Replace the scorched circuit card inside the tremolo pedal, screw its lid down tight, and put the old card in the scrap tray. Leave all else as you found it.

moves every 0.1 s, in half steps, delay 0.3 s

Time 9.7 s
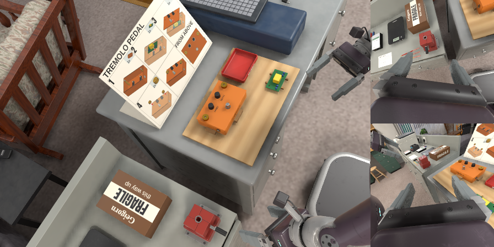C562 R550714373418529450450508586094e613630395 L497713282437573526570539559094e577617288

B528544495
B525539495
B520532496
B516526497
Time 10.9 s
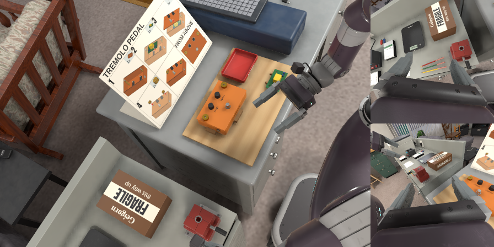C562 R513714354417529453453508588094e573630371 L457713264438573528572539557094e533617266

hold
hold
R491494507484518496497 L508500524503506497495
R478490513467538490500 L518504551508514495484
R470490517454550487496 L525508577512522491500
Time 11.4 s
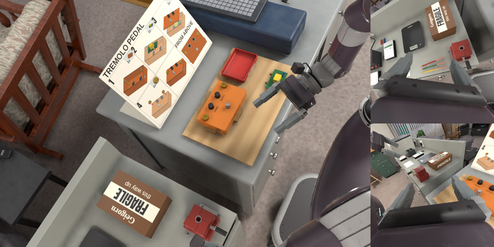C562 R513714353417529453453508588094e573630371 L456713264438573528572539557094e533617266

R465488519443554488492 L531512596515530488490
R464490523434556489500 L535516608516536485500
R464494523428554489495 L537522609517538483490
R465496521423552489500 L538526605515538482500
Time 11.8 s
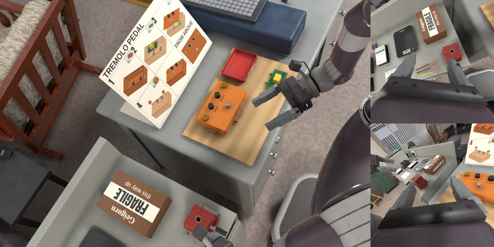C562 R509713356409526468476530592087e572630368 L460714274444574537579534552078e533617267

R465498519419550490496 L539528603513540481490
R465502519416548491500 L540530602512540479500
R465508519417546489495 L539532593510538478496
R465510519415544488500 L531528573506532483500
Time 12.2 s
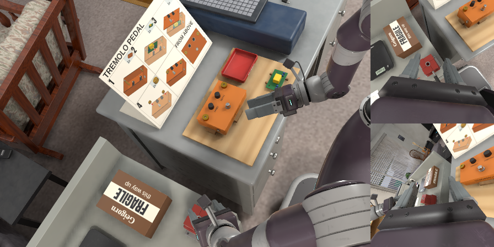C562 R500712361403525492514574566078e567630362 L468719297466574558593518531058e526619269

R466512517415544488495 L521520548504522489500
R467516516417542483500 L513508524
R466520513421540478495 L506500506
R469522514429542472500
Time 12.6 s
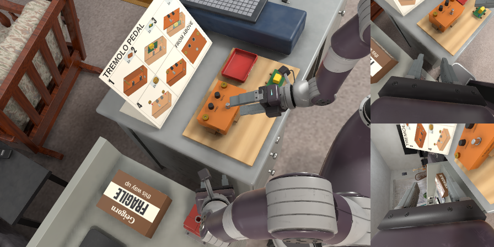C562 R492713365406533508533594501069e565628358 L475726317494574567600503505044e514623274

R474524514436542466497
R479526511443542463500
R481526510450542463496
R487520506466532471500
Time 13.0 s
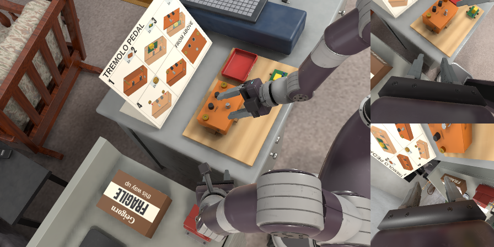C562 R484718368417554511536569438059e564625358 L476727320499573568600500501044e511625276

R494512504482522481500
R497506503486518486500 L502498501500502500500
R497506501485516488500e473494505 Le499502502
R495508502487514489500
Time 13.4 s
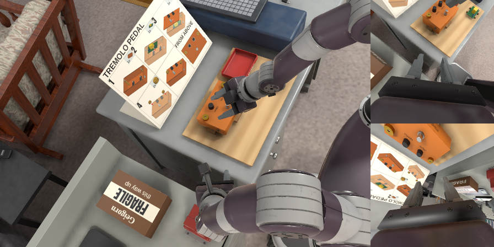C562 R479724371437577509526533409052e559625359 L476727320499573568600500501044e511625276

R496510505488516487496
R492516505482528481500
R487524508472548471495 L504498499
R479532511470562466500
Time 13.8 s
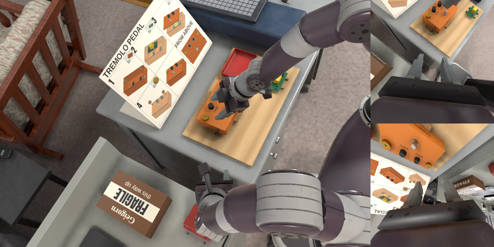C562 R478726371446584508517520404052e554625360 L476727320500573568600500500044e511625276

R477536511471570464496
R477538511474576467500
R474538512479580469497
R477536511485572471500
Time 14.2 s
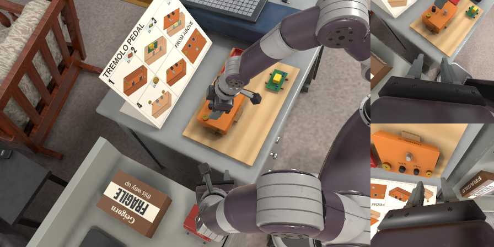C562 R474731373467594506486501401043e545631362 L476727320500573568600500500044e511625276

R482532508491560478500
R490522505496540488500
R499508502498518495500
hold
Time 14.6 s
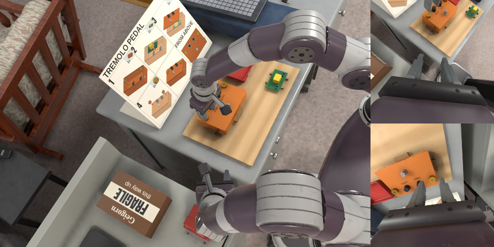C562 R468740376494600501434497425036e530645365 L476727320500573568600500500044e512625275

R503498499
hold
hold
hold
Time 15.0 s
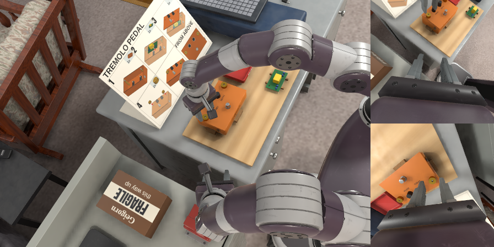C562 R467742376501600500421500439036e526651366 L476727320500573568600500500044e512625275

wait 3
R504496501 L502496501
hold
hold
R502500501 L504498499
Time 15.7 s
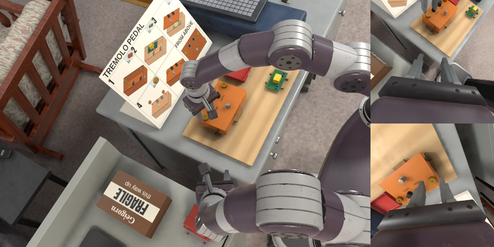C562 R467742376500600500421500439036e526651366 L476727320500573568600500500044e512625275

R501512503
R500524506500500500496 L502498501
R500528506
R500528506500500500496
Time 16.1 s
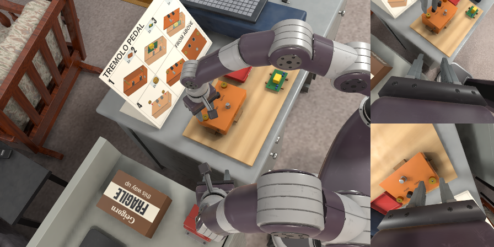C562 R467743376500600500421500439036e526650366 L477727320500573568600500500044e512625275

R501526503
R502520501
R502510501
hold
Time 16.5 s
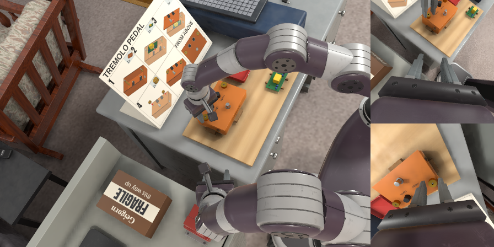C562 R467749377501600500421500439030e524654367 L476727320500573568600500500044e512625275

hold
R502498501501500503470
hold
R504498499500500500500
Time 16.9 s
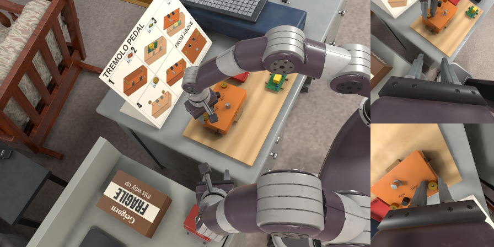C562 R467752377501600500421500439030e523656367 L477727320500573568600500500044e512625275

hold
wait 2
R504498499500450500500
R504498499500400500500
R504498499500384500500
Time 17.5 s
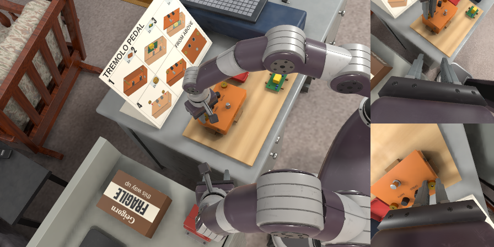C562 R466752377500600500421500439019e524655367 L476727320500573568600500500044e512625275

R504498499502382501500
R504498499502380501500
R504498499503382499500
R504498499503382499500
